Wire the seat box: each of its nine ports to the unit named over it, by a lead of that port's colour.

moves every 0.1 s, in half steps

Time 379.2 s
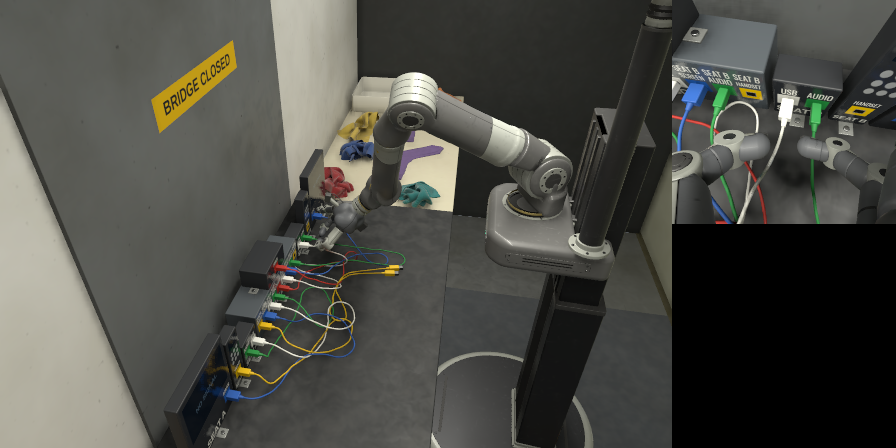C535 R478742572430571506508499600026t500474658i530622660m500523660r470625657e536609518

R581472489513452473500t500501500i500504496
R581476495515446472500
R578480498515444472500
R574482496513442473500
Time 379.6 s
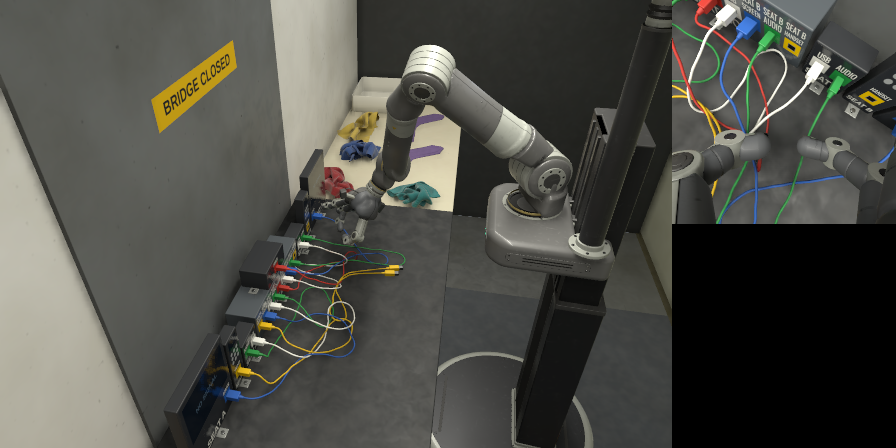C535 R494737571444582492472490595025t500475658i530622660m500523660r470625657e544597524

R571486499513442473500
R566488500512442475500i500503497
R565490502512440478500
R566494500509440480500
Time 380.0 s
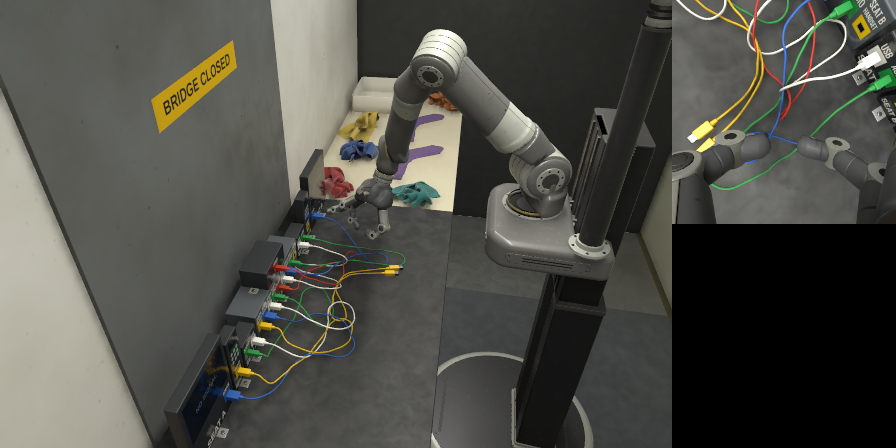C535 R511734570468592480427490568025t500475658i530621660m500523660r470625657e550590529

R566496500508440479500
R564496500505438479500i500503497
R561498500503438480500e497504500
R561502500503438480500
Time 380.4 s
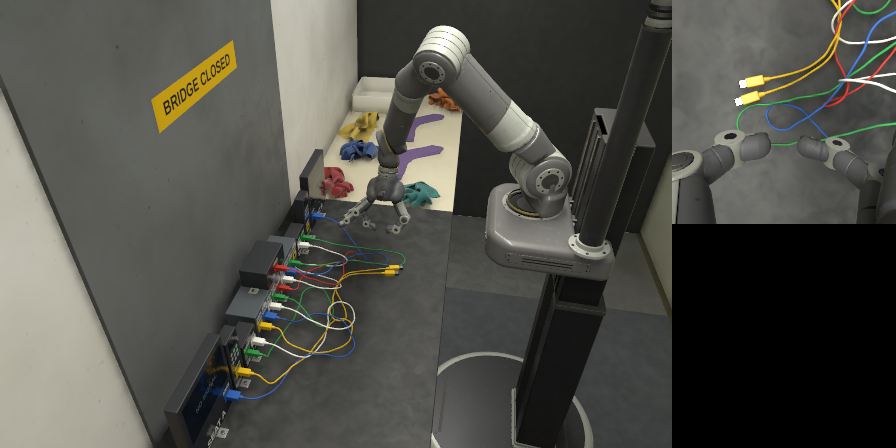C535 R526734570492596474404499528025t500475658i530620661m500523660r470625657e552589531

R558504500502438479500i500503497
R555504500499440479500
R551506501496440479500i500503497
R547508500496440479500i500503497e478522488
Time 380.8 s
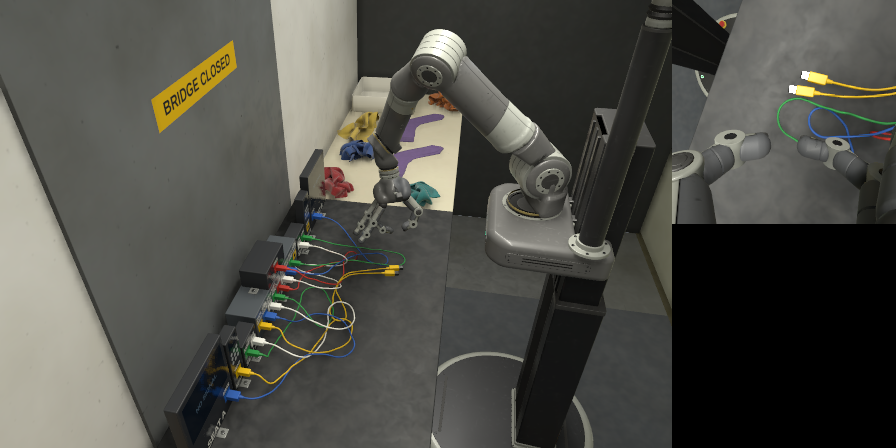C535 R539735570518595476403514482025t500475658i530618663m500523660r470625657e550591530

R544512500495440477500i500506495e472528482
R537514501494440476500e469534485
R528516501489444474500i500508493e468538486
R520516501489450477500i500503497e466540488
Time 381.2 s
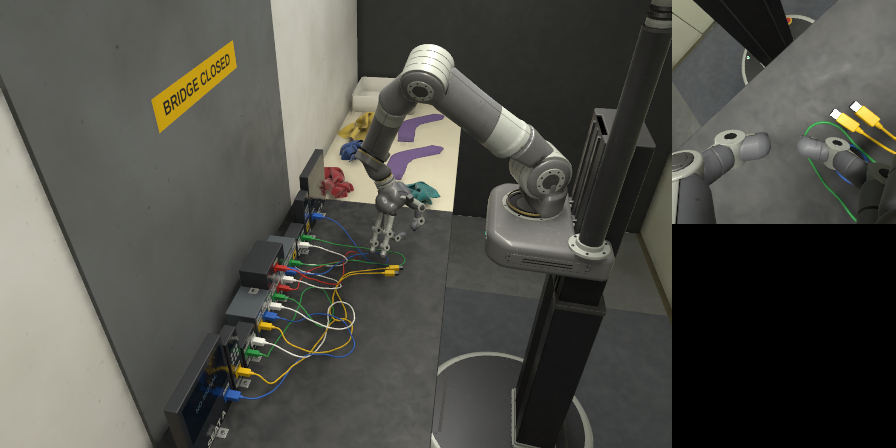C535 R547738570544588484424527441025t500475658i530624657m500523660r470625657e544597527

R511516500491458479500
R503518500493470484500
R497518503496482490500
R497510503497492494500
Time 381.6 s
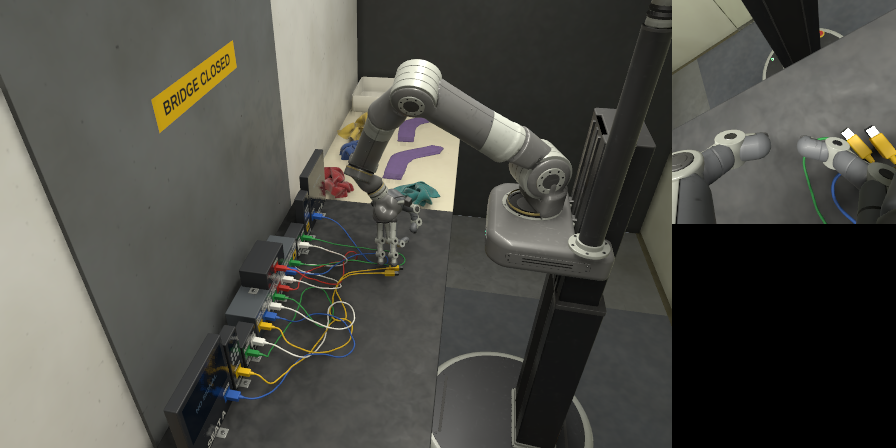C535 R548741571556582490441531426025t500475658i530624657m500523660r470625657e538605525

hold
hold
R501512501
R501524501
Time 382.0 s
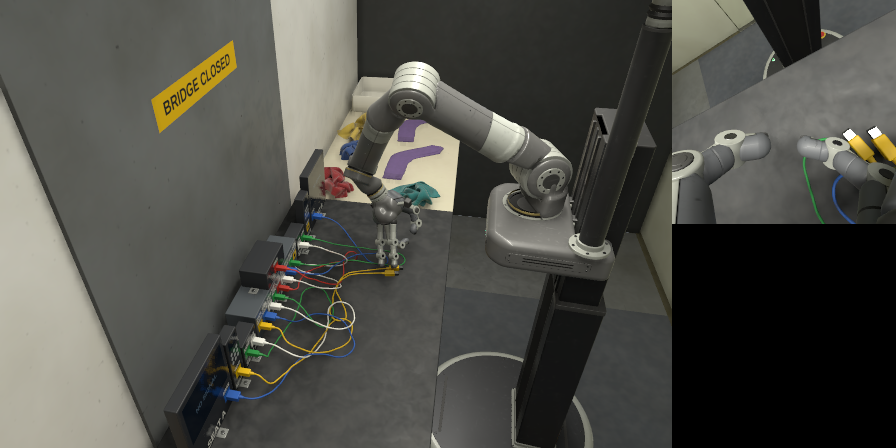C535 R548743571556582490441531425025t500475658i530624657m500523660r470625657e537606526

R500526500
R499520499
R500512497
R500506494
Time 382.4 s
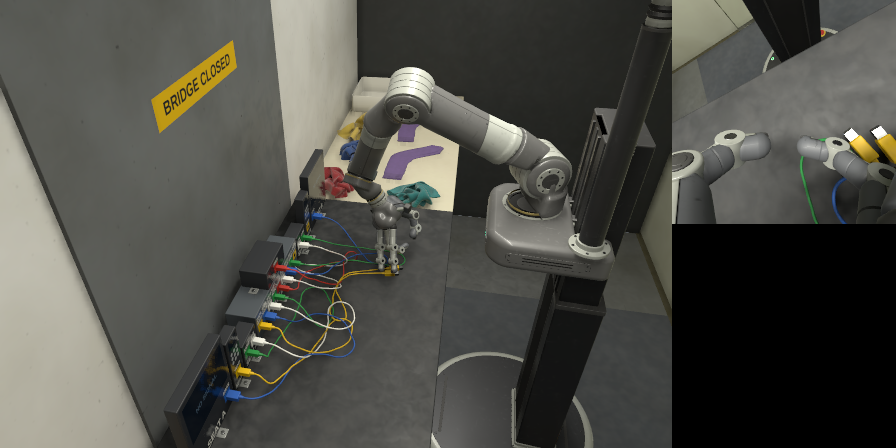C535 R548747570556582490441531425025t500475658i530624657m500523660r470625657e535609527

R498502486
R495500477
R491500470
R490500466e502500473
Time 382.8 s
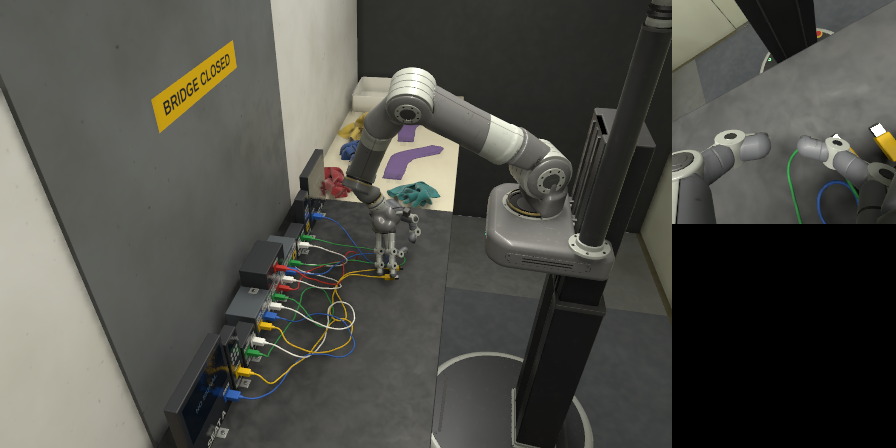C535 R546747565556582490441531425025t500475658i530624657m500523660r470625657e536609524

R487500463
R483500461
R481500463
R481500466
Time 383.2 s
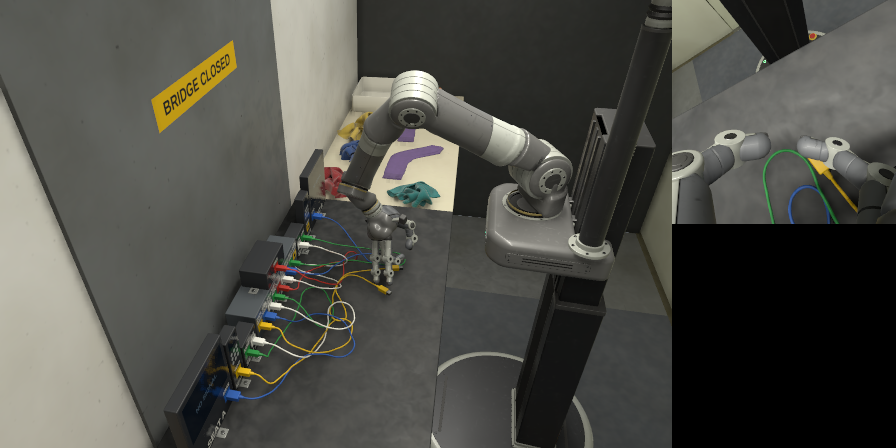C535 R543747558556582490441531425025t500475658i530624657m500523660r470625657e536609519

R487500474
R491500481
R495500491
hold
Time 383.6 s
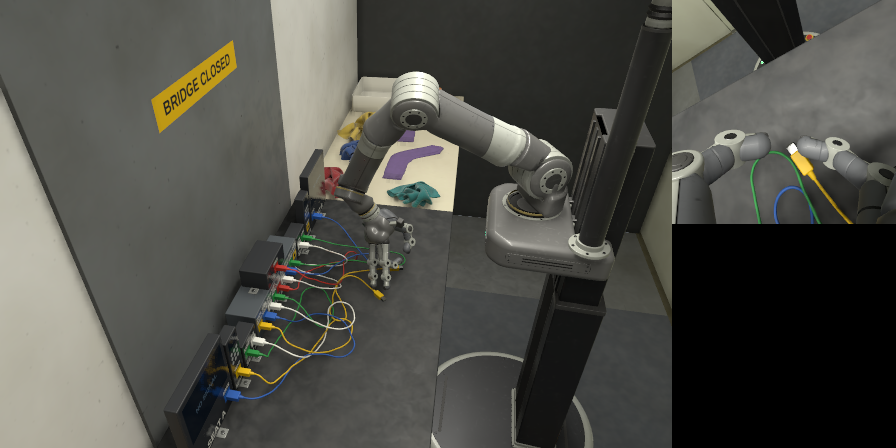C535 R541747553556582490441531425025t500475658i530624657m500523660r470625657e537609517

hold
R505492511
R511482523
R520478539
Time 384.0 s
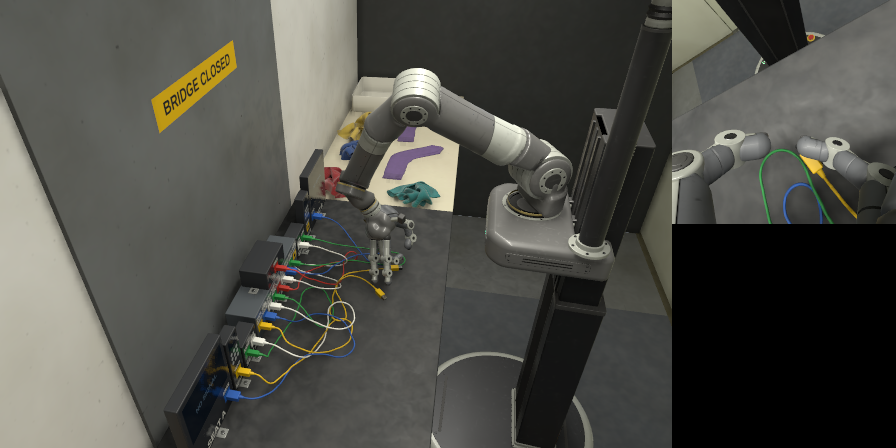C535 R542745556556582490441531425025t500475658i530624657m500523660r470625657e538607518

R528480556e505490523
R531488567
R529496569
R525504559
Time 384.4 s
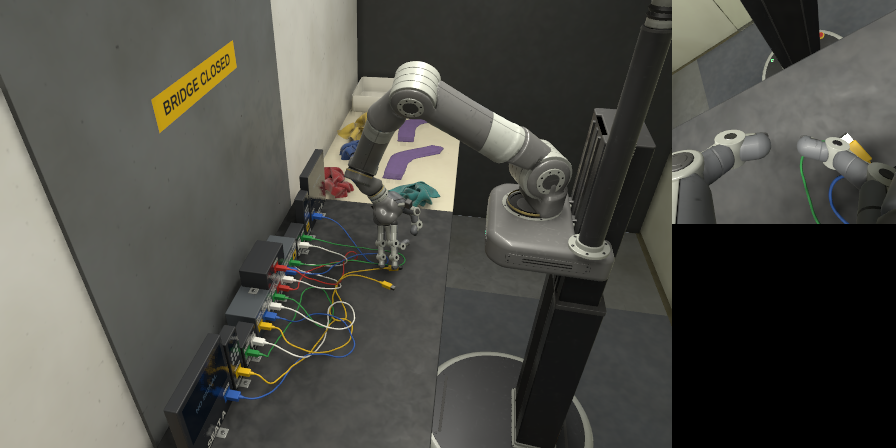C535 R549743571556582489441531426025t500475658i530624657m500523660r470625657e538606526

R519510543
R512514524
R505518511
R500516503
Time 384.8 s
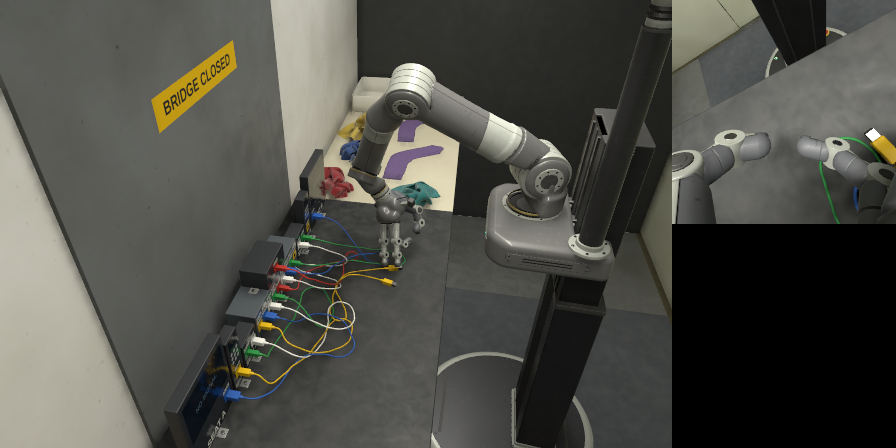C535 R551746576556582489441531425025t500475658i530624657m500523660r470625657e536608530

R499512496
R497506489
R496502482e499500482
R495500477
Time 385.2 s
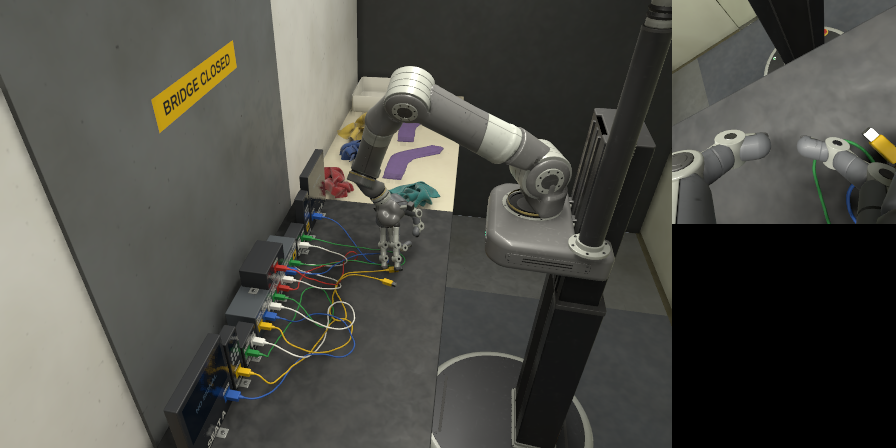C535 R550747573556582490441531425025t500475658i530624657m500523660r470625657e535610529

R495500477
R494498479
R493498484
R496500490
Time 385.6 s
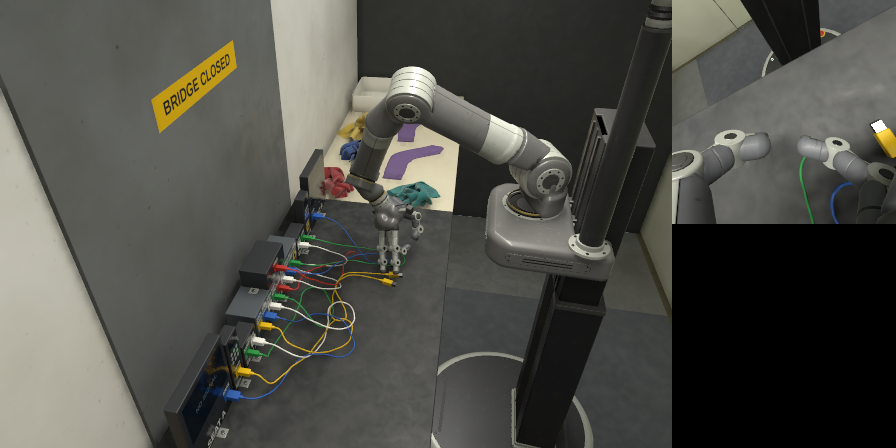C535 R549747569556582490441531425025t500475658i530624657m500523660r470625657e536609526

hold
hold
hold
R500494503
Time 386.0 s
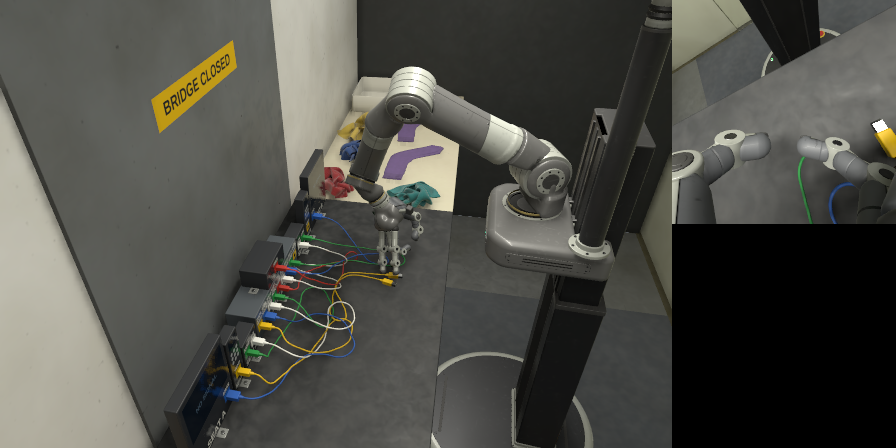C535 R549747569556582490441531425025t500475658i530624657m500523660r470625657e536609526

R500488503
R500484497
R497482489
R495486480
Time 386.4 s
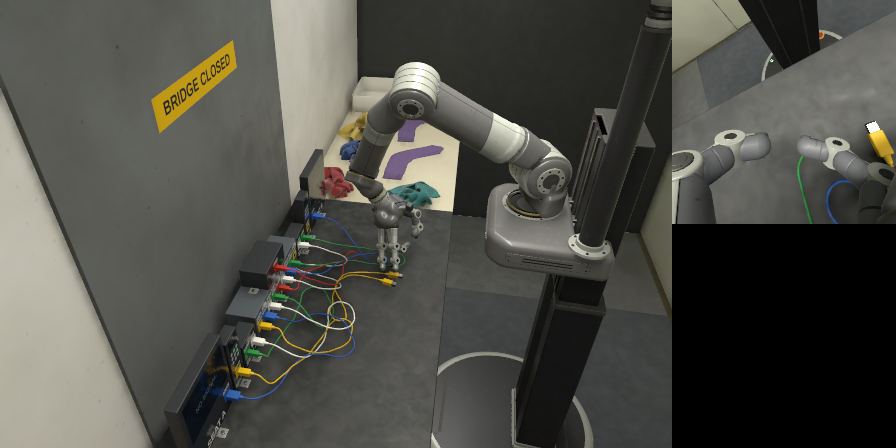C535 R549744568556582490441531425025t500475658i530624657m500523660r470625657e538606525

R495492477
R496498484
hold
hold
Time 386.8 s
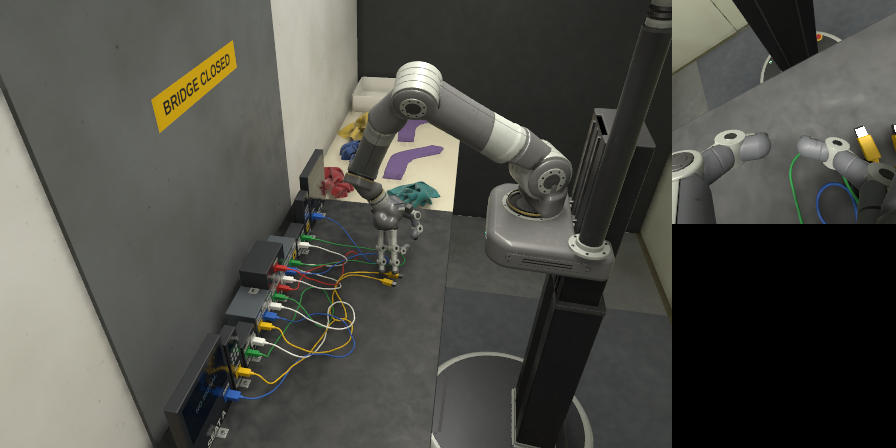C535 R548743564556582490441531425025t500475658i530624657m500523660r470625657e538605523

hold
R499510499
R500518497
R502520496e490516493
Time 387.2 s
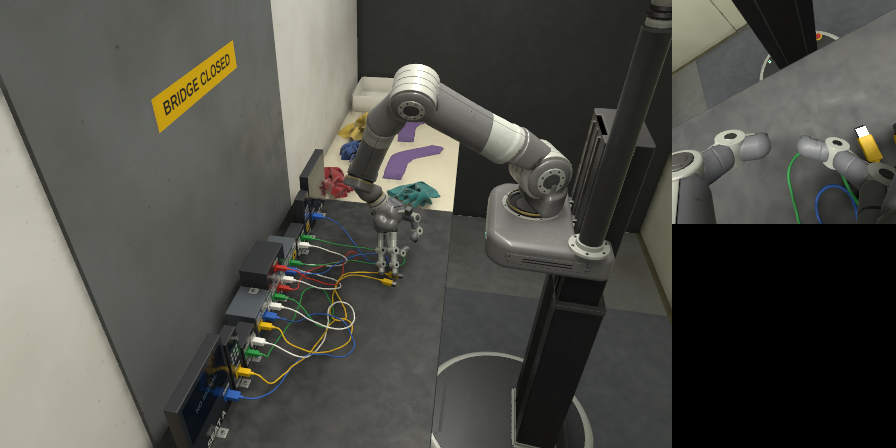C535 R548745564556582490441531426025t500475658i530624657m500523660r470625657e537607523

R502516496
R507508496
R516502496
R520500498
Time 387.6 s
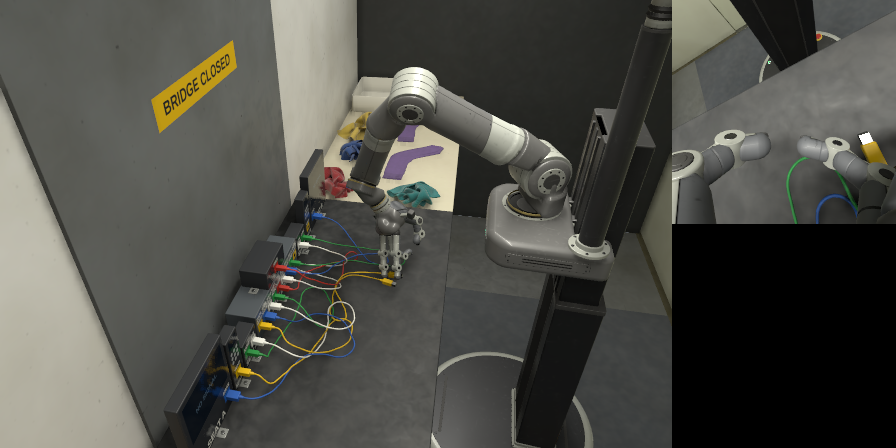C535 R550747563556582490441531425025t500475658i530624657m500523660r470625657e537608522

R521500496
R523500495
R520500495
R513498496
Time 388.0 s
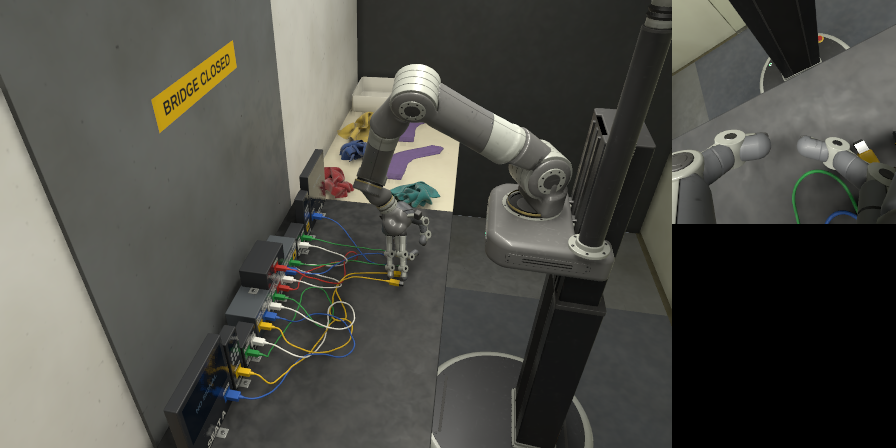C535 R555747562556582490441531425025t500475658i530624657m500523660r470625657e538606522

hold
hold
hold
hold
R499494501
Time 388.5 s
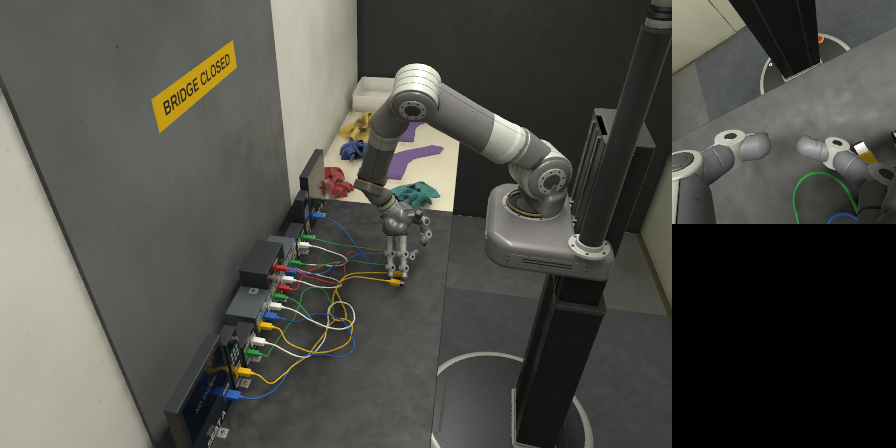C535 R555747562556582490441531425025t500475658i530624657m500523660r470625657e538606522

R497484500
R496474498
R496466498
R494466500497498500500
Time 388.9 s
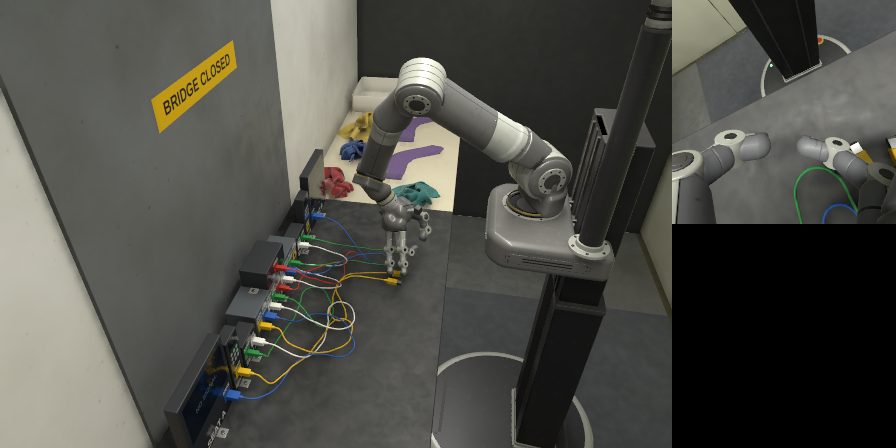C535 R554742562556582490441531425025t500475658i530624657m500523660r470625657e541602522

R493470498493494498500e510484499
R487478493487490498500
R479484487483486497500
R469496482477484497500
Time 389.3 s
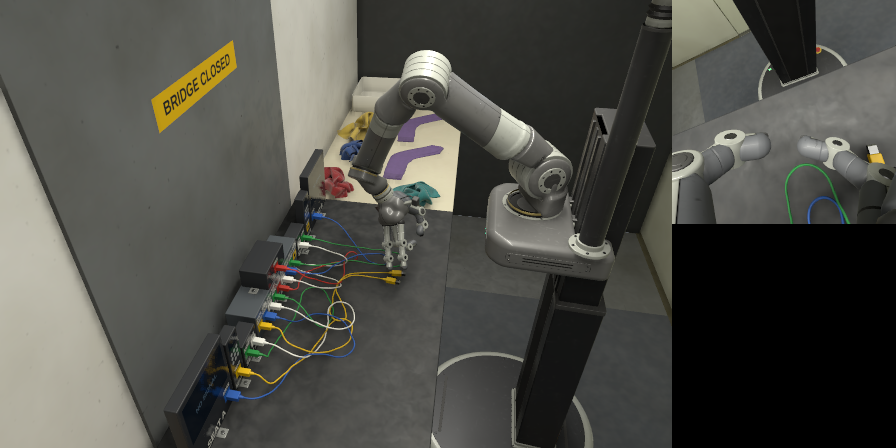C535 R551736560557581487447524419025t500475658i530624657m500523660r470625657e543599523

R460510478473482495500
R451526472473480495500
R449538469473480495500
R451544472472480496500
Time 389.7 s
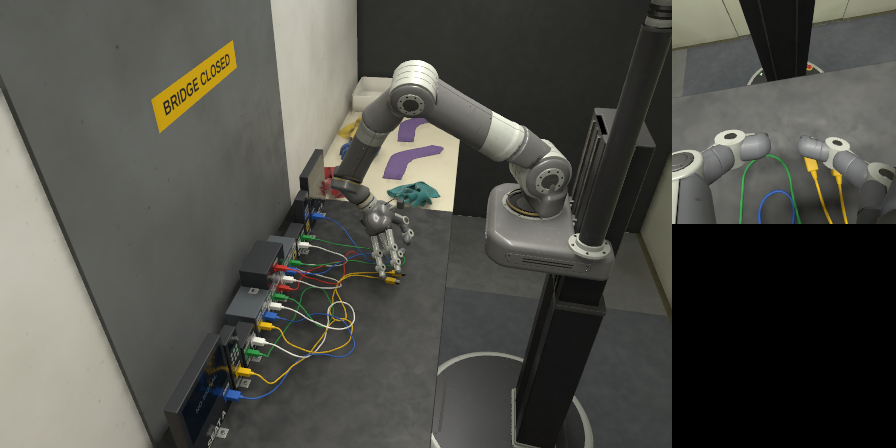C535 R542740555562576481459511409025t500475658i530624657m500523660r470625657e536608528

R457546475472480496500e465562522
R465542481476482498500
R475536485482486498500
R486528491486490500500
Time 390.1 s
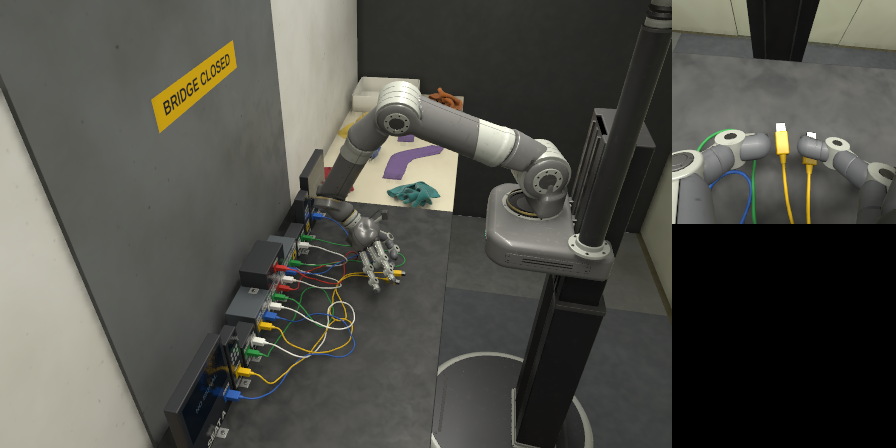C535 R533750549569569476475492404025t500475658i530624657m500523660r470625657e530620533

R494520497492496500500
R499508499496498501500
hold
R500500500500500500500
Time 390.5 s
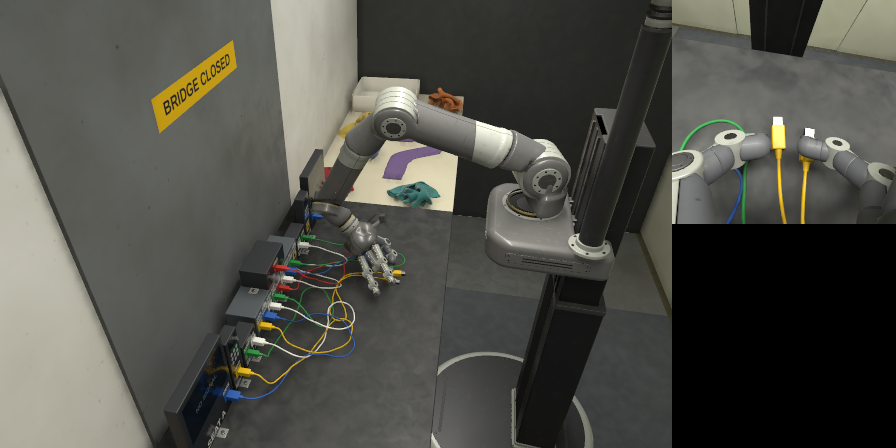C535 R532753549569568475477488403025t500475658i530624657m500523660r470625657e529623535

hold
hold
R494504506500492500500
R487508510500486500500t500504498i500498502m500494497r500498502
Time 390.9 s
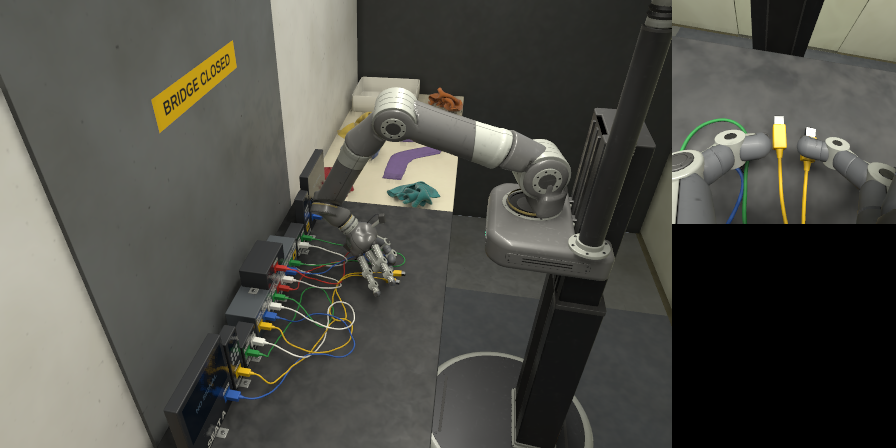C535 R532753549570568477480488403025t500475658i530624657m500523660r470625657e528624534

R488516508500490500500t500502500i500501500m500498500r500499500
R493520507t500505498i500497502m500492497r500498502
R498518504t500499500i500501499m500501501r500500499
R500514500t500499500r500504496
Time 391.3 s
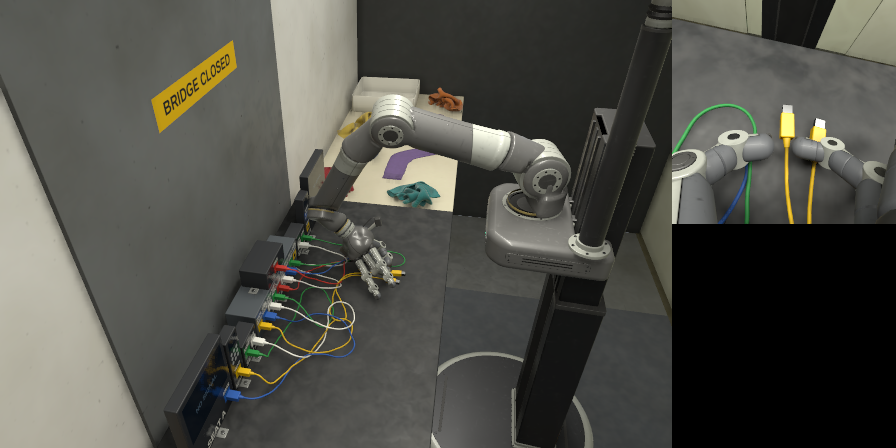C535 R530757551571567480484488402016t500478657i530621661m500517658r470621660e527628535

R500510494t500499501i500503497r500504496
R500504492i500505496
R503502492
R506502494m500502501r500505496
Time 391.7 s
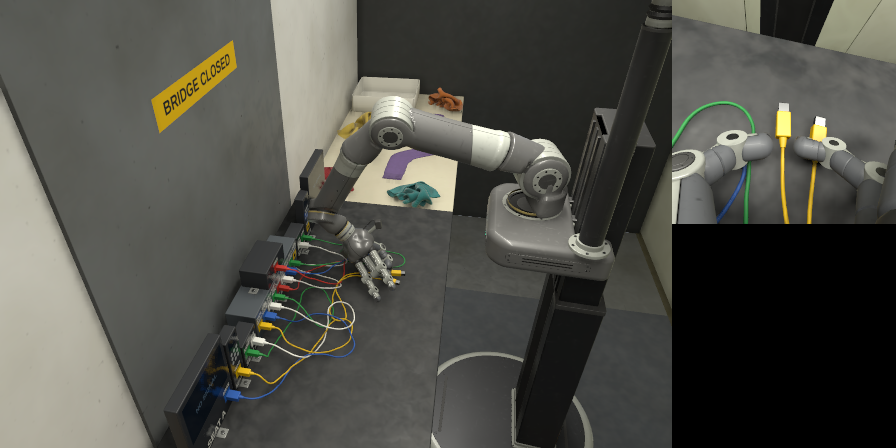C535 R530758550571568480484488402019t500477658i530622659m500519659r470621660e526629534

R507502496i500503497m500502502
R509502497
R509504497m500502502r500501499
Ri500503497m500503502e497506491
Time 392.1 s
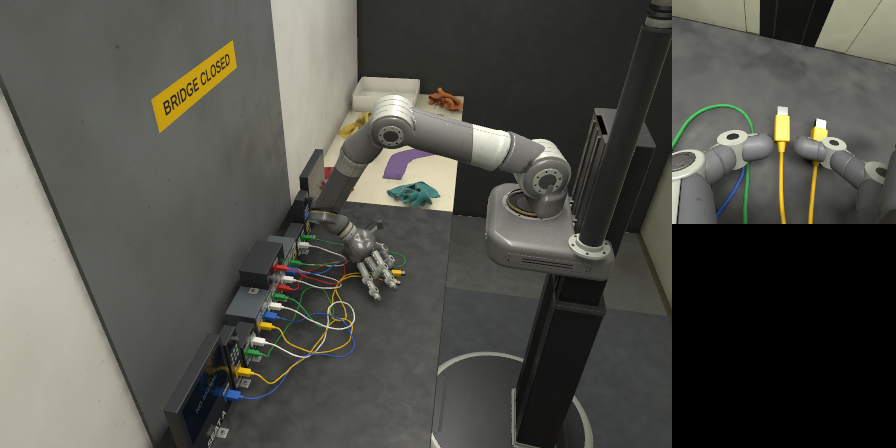C535 R531758549571568480484488402019t500477658i530622659m500520659r470625656e527628534

R501504499
hold
Rm500503503
hold
Rt500504500i500503498m500498502
